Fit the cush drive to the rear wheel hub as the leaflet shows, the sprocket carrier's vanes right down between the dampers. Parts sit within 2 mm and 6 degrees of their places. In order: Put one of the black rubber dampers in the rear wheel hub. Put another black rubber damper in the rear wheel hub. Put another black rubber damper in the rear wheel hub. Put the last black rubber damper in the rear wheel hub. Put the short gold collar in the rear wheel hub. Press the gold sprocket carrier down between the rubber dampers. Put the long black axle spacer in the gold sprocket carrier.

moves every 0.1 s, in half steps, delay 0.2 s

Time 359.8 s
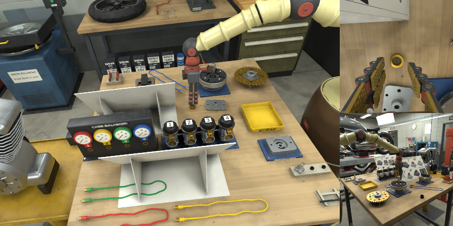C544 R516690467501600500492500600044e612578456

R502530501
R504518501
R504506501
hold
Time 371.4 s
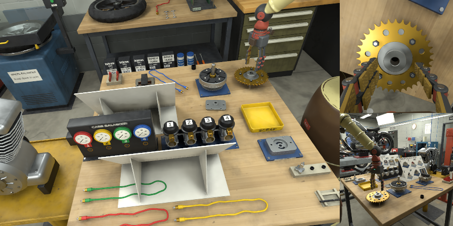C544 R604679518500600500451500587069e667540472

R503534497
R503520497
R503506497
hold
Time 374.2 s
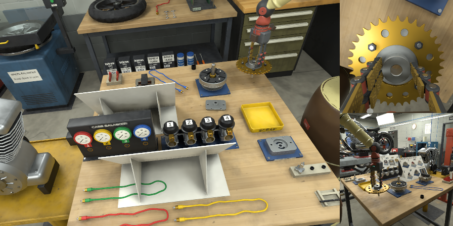C544 R605664517500600500450500587052e675534466

R423420489500510500500
R402452484501512503500
R390478482501514503500
R388486481501514503500
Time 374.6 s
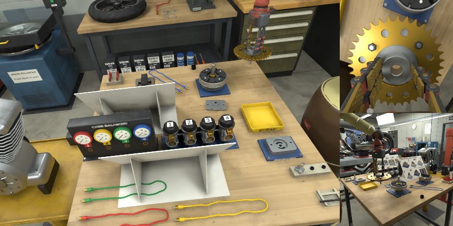C544 R593647516501600500456501590052e671533465

R390488480499514502500
R390490480501512503500
R392492482501512504500
R396496482501512504500
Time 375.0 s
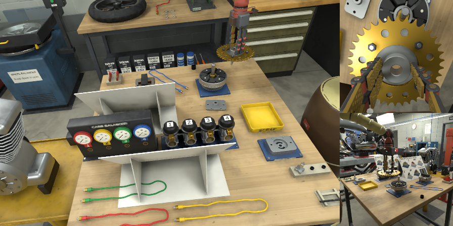C544 R569646513502600500465501594052e654540469

R418514485501512503500
R446532489501510503500
R477532494
R496516499501502503500
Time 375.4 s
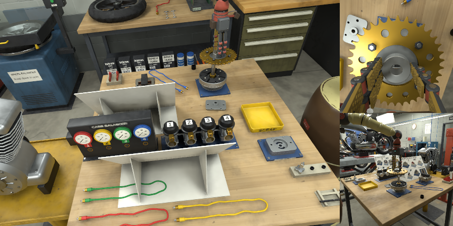C544 R549650510502600501474500596052e641549471

R504500499
hold
hold
hold
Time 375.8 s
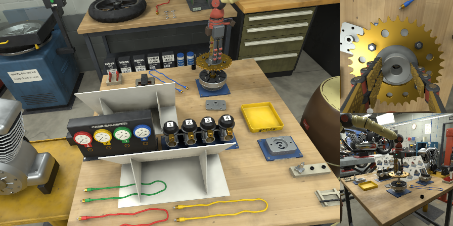C544 R547654510500600501475499597052e640550471

R503492497
R503496497
R505500498
R503502499
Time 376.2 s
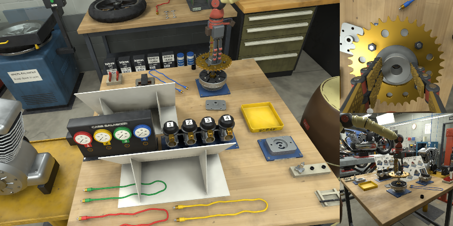C544 R547655510500600501475499597052e640550471

R503500499
R501500498
R503502497
R503502497
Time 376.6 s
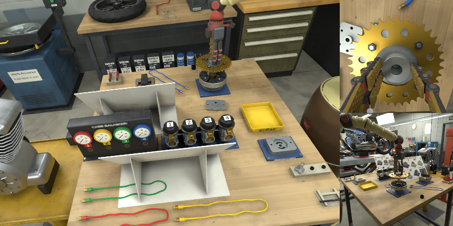C544 R547657510501600501475499597052e639551471

R503500499
R503500499
R503502499
R501502496
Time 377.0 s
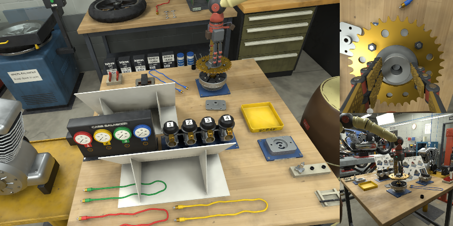C544 R547660510500600501475499597052e638552472

R501502496
R501502498
R503502499
R503502499
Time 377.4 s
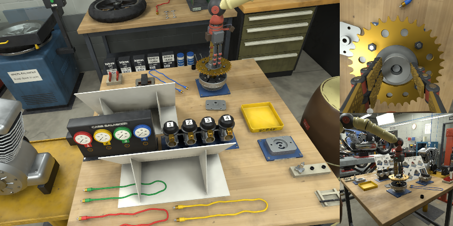C544 R547662510501600501475499597052e638553472

R501502498
R501502498
R501502498
R501502498
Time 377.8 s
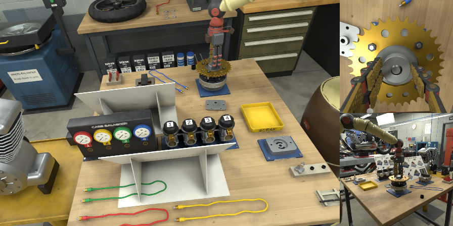C544 R547665510501600501475499597052e637553472

R501502498
R501502498
R501500498
R501500498
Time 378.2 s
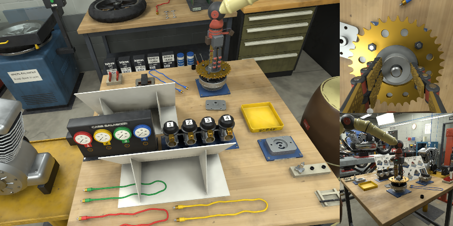C544 R547667510501600501475499597052e636554473

R501500498
R501502498
R501502498
R501500498
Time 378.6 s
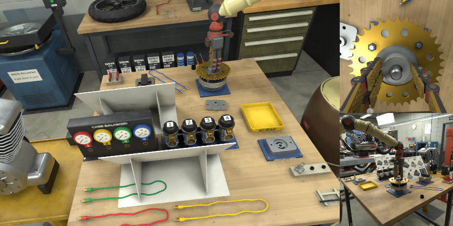C544 R547670510501600501475499597052e635555473

R501500498
R501500498
R501500498
R501500498
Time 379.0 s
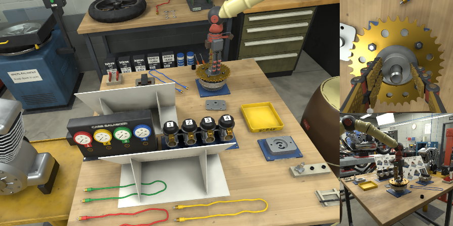C544 R547672510501600501475499597052e635556473

R501504498
hold
hold
R501492498
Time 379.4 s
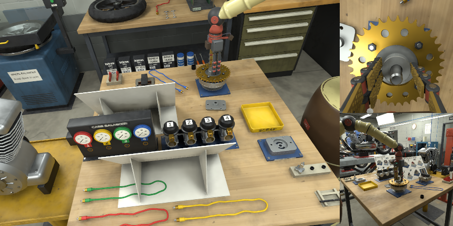C544 R547672510500600501475499597052e634557473

hold
hold
hold
R503490497500500500500
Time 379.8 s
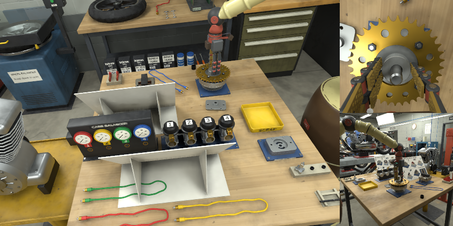C544 R547672510501600501475499597052e634556473

hold
hold
hold
R503496497500500500514
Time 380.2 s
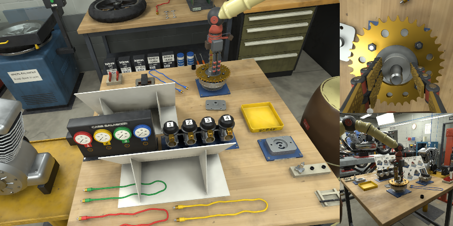C544 R547672510501600501475500597052e635556473

hold
hold
hold
hold
hold
